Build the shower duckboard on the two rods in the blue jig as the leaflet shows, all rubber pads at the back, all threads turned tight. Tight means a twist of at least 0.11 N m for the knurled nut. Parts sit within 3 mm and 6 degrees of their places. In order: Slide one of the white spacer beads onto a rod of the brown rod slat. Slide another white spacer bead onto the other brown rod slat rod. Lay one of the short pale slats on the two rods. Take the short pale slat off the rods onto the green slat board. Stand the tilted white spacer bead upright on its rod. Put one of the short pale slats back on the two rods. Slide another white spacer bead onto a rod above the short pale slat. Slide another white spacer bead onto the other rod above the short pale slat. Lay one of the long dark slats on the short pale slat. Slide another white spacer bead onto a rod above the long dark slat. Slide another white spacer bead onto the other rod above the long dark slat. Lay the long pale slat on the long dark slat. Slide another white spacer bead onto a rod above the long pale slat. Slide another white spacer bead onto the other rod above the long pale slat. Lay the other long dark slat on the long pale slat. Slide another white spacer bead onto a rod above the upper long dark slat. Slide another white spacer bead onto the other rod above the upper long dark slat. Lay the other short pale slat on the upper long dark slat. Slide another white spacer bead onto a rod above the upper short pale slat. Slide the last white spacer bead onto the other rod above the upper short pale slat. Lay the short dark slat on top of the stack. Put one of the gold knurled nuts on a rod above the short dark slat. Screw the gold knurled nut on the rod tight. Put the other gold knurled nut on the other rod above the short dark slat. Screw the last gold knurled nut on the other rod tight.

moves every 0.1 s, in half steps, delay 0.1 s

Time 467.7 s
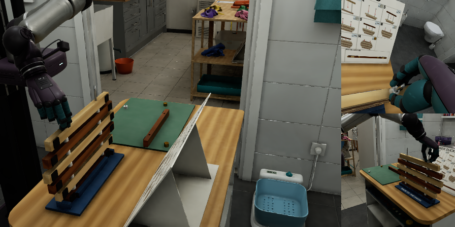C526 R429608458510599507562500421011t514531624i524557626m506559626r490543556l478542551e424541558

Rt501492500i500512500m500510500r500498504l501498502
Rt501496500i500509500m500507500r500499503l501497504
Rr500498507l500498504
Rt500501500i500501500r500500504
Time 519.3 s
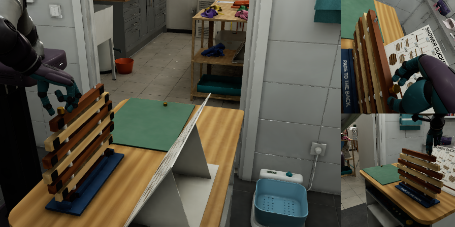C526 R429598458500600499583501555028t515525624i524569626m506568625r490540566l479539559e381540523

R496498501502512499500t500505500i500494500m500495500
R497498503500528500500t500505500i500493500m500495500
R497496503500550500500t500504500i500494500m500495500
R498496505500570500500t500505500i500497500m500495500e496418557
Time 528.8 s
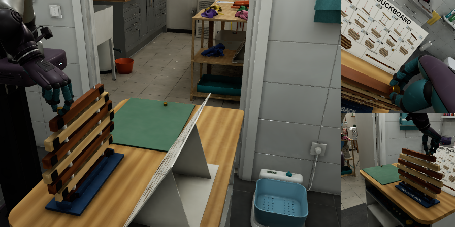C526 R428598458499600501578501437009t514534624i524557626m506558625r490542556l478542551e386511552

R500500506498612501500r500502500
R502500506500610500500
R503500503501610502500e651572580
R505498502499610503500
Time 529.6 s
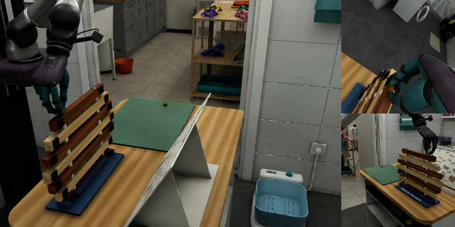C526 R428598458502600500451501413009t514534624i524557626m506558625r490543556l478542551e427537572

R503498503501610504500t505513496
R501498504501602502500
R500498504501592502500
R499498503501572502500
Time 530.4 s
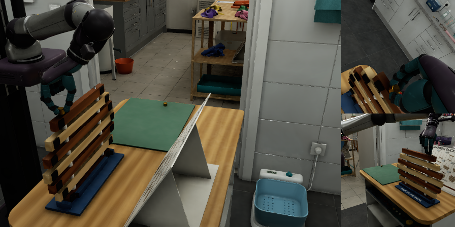C526 R429598458500600500401500484009t516534624i524558626m506558625r490543556l478542551e424555548

hold
R499498503500500500500t502511497i498492498m499496498
Rt501504499i499497499m500498499
Rt500499500i500501500m500501500
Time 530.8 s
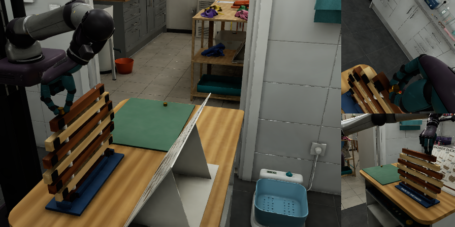C526 R429598458500600500401500484010t515534624i524559626m506558625r490543556l478542551e424555548

Rt500497500i500503500m501503500
Rt500495500i500505500m500505500
Rt500490500i500512499m500510500r500500503l500499501
Rt500494500i499509499m500510500r500498506l501498505
R497498503i499505499m500505500r500498504l500498504
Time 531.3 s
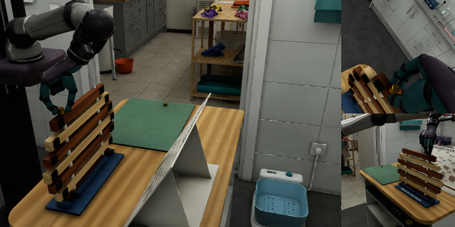C526 R429598458500600500401500484028t515525624i524569626m506568625r490543559l478541552e424555548

Rr500498505l501498506
Ri500499500r500498503
R499496503i500499500r500498503l501500504
R498486501500486500500r500500502l500500502e507498514
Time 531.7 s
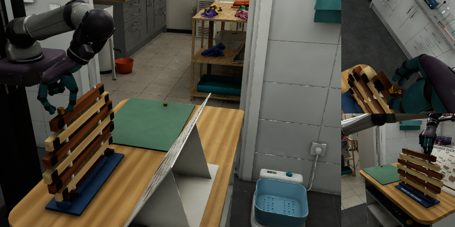C526 R429598459500600500401500484029t515525624i524569625m506569625r490540564l479539558e424555548

R498476501500468500500r500500502e518486536
R499476503500438500500l500500501e532466574
R498486505499410498500e534446603
R496494506500392500500
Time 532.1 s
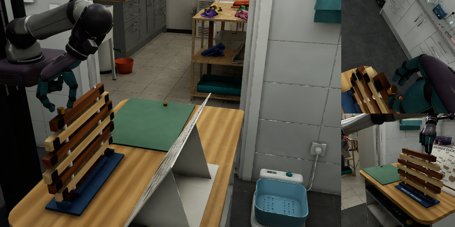C526 R429595458500600500408501460029t515525624i523569625m506569625r490540566l478539559e429549559

R495498504498384501500
R494498502498384501500
R494500502498384501500
R494502502497384499500
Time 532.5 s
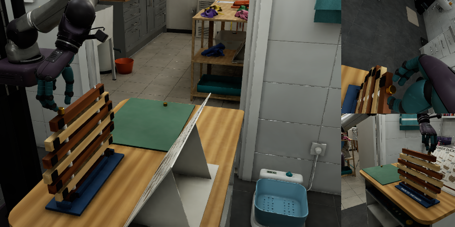C526 R429594459500600501465501406029t515525624i523569625m506569625r490540566l479539560e424532572

R496502501499382498500
R496500501499384498500e360398445
R500494500497386499500
R500492500497386497500
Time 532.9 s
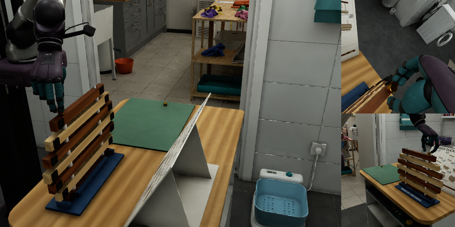C526 R428595459499600502536502407029t515525624i523569625m506569625r490540566l479539560e401513564

R499492498499386496500
R499492498499384496500
R499492498499382496500e440534407
R499494498500382496500e460554404
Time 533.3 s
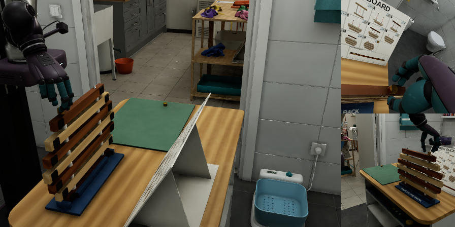C526 R428595459498600500584502446029t515525624i523569625m506569625r490540566l479539560e384513549

R497496499502382495500
R497498499502382495500
R496498500501384497500
R496502500501404497500
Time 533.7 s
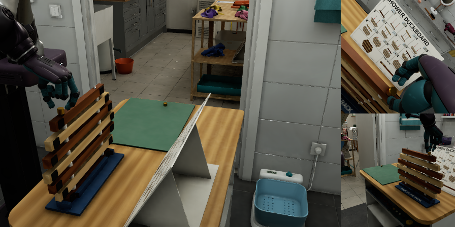C526 R429595458499600499597501526029t515525624i523569625m506569625r490540566l479539560e381528531

R494508502502430499500
R495514504502460499500
R497514503
R497512503
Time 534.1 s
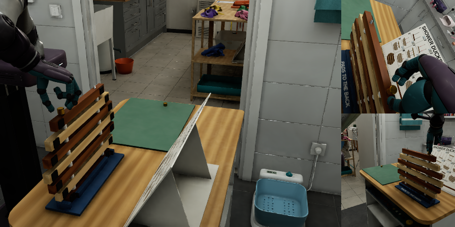C526 R429597458500600500583500555029t515525624i523569625m506569625r490540566l479539560e381540523

hold
hold
Rt500503500i500497500m500497500
Rt500504500i500496500m500495500
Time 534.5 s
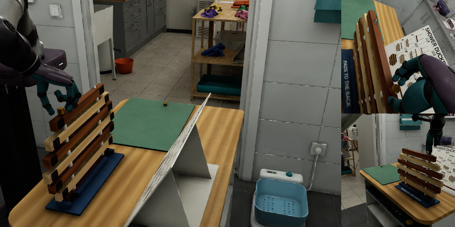C526 R428598458500600500583500555028t515525624i523569625m506569625r490540566l479539560e381540523

Rt500504500i500496500
Rt500504500i500496500m500495500
Rt500504500i500496500m500495500
Ri500496500m500495500
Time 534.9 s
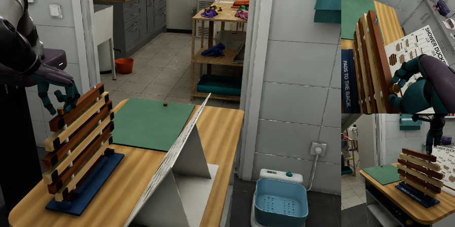C526 R428598458500600500583500555018t516530624i523564625m506563625r490540566l479539560e382540523

Rt499504500i500495500m500495500
Rt499504500i500495500m500496500
Rt499500500i500499500m500499500
Rt501505498i499498499m500498498l500500499
Rt501510496i499496498m500495497r500500497l501500497
Rt502514495i499493497m499493496
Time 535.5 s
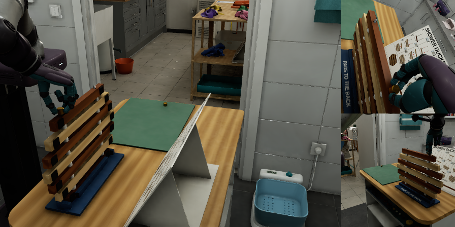C526 R429598458500600500583500555011t515533624i524560626m506559625r490540566l478539559e382540523

Rm499493497r500500497
R497496503500510500500r500500497l501500497
R497496503500524500500
R497496503500546500500m500494498r500500497
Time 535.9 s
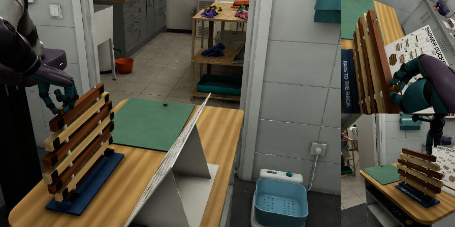C526 R428598458500600500585500553009t515534623i524559625m506558625r490540562l479539556e381538524

R497496503498566501500t501512497r500500497l500500498
R500496504498586501500e501410572
R498496505498600501500
R498496505500608500500t501512496r500501498l500501498
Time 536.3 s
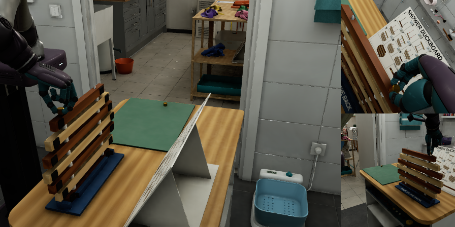C526 R428598458499600500600501503009t515534624i524559625m506558625r490540559l479539553e381523536

R498498505500610500500
R498498505498612501500
R500498504498612501500r499501499l500501499e558460592
R500498506498610501500
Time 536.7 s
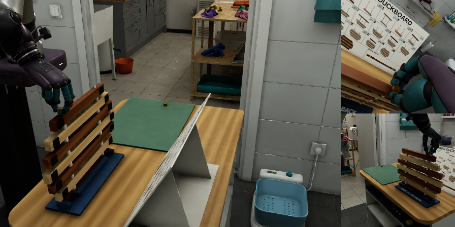C526 R428598458500600501584501445009t515535624i524559625m506558625r490540557l479540552e386512551

R500500506498610501500
R501500504499610503500r500502499l500501500
R501498504499612503500e650572583
R503498503499612503500
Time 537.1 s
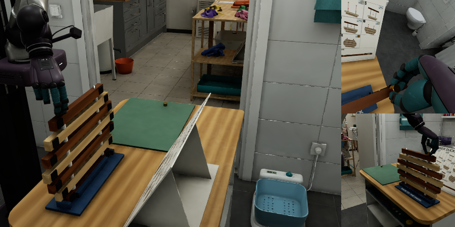C526 R428598458501600501529501404009t515535624i524559625m506558625r490542556l478541551e406516566

R506496504497612503500
R505496502499610503500
R505496502499612503500
R503496503499612503500
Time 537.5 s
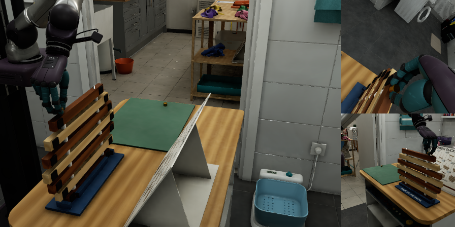C526 R428598458501600501460501408009t515535624i524559625m506558625r490543556l478542551e427537572

R503496503500612504500e525604429
R501498502501604504500
R501498502503592501500
R499498503503574501500
